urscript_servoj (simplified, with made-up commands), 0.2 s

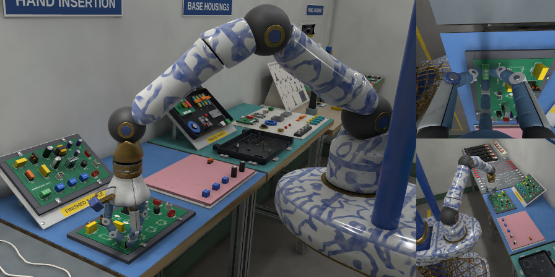R joints -63 51 -11 83 12 48 68, 369 445 18, -1 0 -100, 93 -37 0, 13, tips 0 -14 147, 13 8 147, -12 7 146. Torso joints 510. Base. Camera -248 958 510, 60 -74 -31, -77 -64 5
servoj([-1.0918, 0.8888, -0.2005, 1.4472, 0.2162, 0.8307, 1.1941])
rq_move(232)
set_thumb([0.000, -0.014, 0.147])
set_index([0.013, 0.008, 0.147])
set_middle([-0.012, 0.007, 0.146])
set_torso([0.510])
set_base([0.000, 0.000, 0.0000])

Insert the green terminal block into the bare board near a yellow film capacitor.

servoj([-1.0919, 0.8902, -0.2004, 1.4464, 0.2162, 0.8302, 1.1943])
rq_move(221)
set_thumb([0.000, -0.017, 0.147])
set_index([0.016, 0.010, 0.147])
set_middle([-0.014, 0.008, 0.146])
set_base([0.000, 0.000, 0.0001])
